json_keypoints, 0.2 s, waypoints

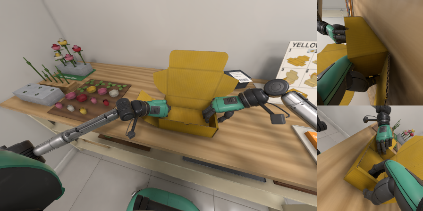R 464 -128 884, 3 11 -99, -4 99 11, 23, tips 15 27 123, 24 64 125, 6 65 124, -9 41 55, -22 40 53. L 494 103 870, 78 3 -63, -3 100 1, 0, tips 16 -40 125, 28 -51 125, 1 -53 124, -11 -43 56, -22 -42 51. Base. Camera 143 21 1275, 67 19 -72, 24 -97 -4
{"right": {"points": [461.2, -141.4, 1002.9, 465.2, -148.9, 881.3, 463.6, -106.4, 886.2], "thumb": [15.1, 26.7, 123.5], "index": [23.8, 64.3, 124.7], "middle": [6.4, 64.8, 124.5], "ring": [-9.3, 41.1, 54.7], "little": [-22.0, 40.2, 53.5]}, "left": {"points": [400.6, 99.4, 945.8, 493.5, 112.5, 870.3, 494.0, 92.5, 870.1], "thumb": [15.5, -39.8, 124.9], "index": [27.5, -50.9, 125.3], "middle": [1.4, -52.6, 124.2], "ring": [-10.5, -43.2, 55.8], "little": [-22.0, -41.6, 51.1]}, "base": [0.0, 0.0, 0.000]}

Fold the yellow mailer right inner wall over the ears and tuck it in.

{"right": {"points": [466.4, -141.9, 989.0, 465.0, -146.6, 867.8, 464.0, -112.2, 871.5], "thumb": [15.1, 31.6, 124.6], "index": [23.9, 61.4, 125.7], "middle": [6.4, 60.1, 125.6], "ring": [-10.4, 40.5, 67.3], "little": [-21.3, 38.7, 59.8]}, "left": {"points": [401.1, 102.3, 935.1, 496.3, 115.1, 862.4, 496.7, 95.1, 862.2], "thumb": [18.0, -66.9, 112.8], "index": [20.6, -39.8, 120.3], "middle": [5.3, -43.5, 119.2], "ring": [-10.3, -42.7, 55.8], "little": [-21.3, -40.8, 51.0]}, "base": [-0.1, 0.0, 0.000]}
